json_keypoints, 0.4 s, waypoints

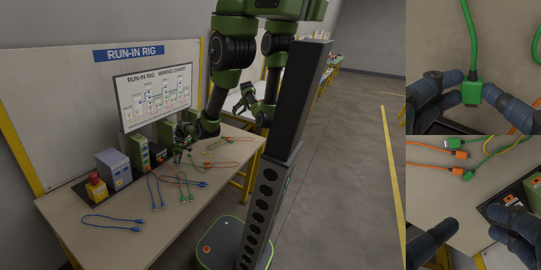R 345 -450 247, 41 8 -91, 41 87 26, 28, tips 0 -23 146, 12 22 147, -12 22 147. L 468 83 40, 11 5 -99, -44 90 0, 16, tips 0 16 144, 12 -18 146, -12 -18 146. Base. Camera -255 831 843, 50 -71 -50, -80 -60 5
{"right": {"points": [296.1, -459.2, 356.4, 335.1, -471.0, 241.0, 355.1, -428.9, 253.5], "thumb": [0.0, -23.2, 145.6], "index": [11.5, 22.0, 146.6], "middle": [-11.5, 22.1, 146.5]}, "left": {"points": [454.9, 76.3, 159.5, 460.1, 99.2, 40.5, 476.1, 66.6, 40.5], "thumb": [0.0, 15.7, 144.2], "index": [11.5, -18.0, 145.9], "middle": [-11.5, -17.5, 146.3]}, "base": [0.0, 0.0, 0.000]}

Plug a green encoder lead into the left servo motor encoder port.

{"right": {"points": [296.3, -459.2, 356.3, 335.3, -471.0, 240.9, 355.2, -429.0, 253.3], "thumb": [0.0, -23.2, 146.1], "index": [11.5, 22.7, 147.0], "middle": [-11.5, 22.5, 146.6]}, "left": {"points": [457.5, 91.9, 190.6, 471.8, 102.8, 71.4, 473.7, 81.1, 71.6], "thumb": [0.0, 1.4, 137.9], "index": [11.5, -5.8, 142.0], "middle": [-11.5, -3.8, 141.4]}, "base": [-0.1, 0.0, 0.000]}
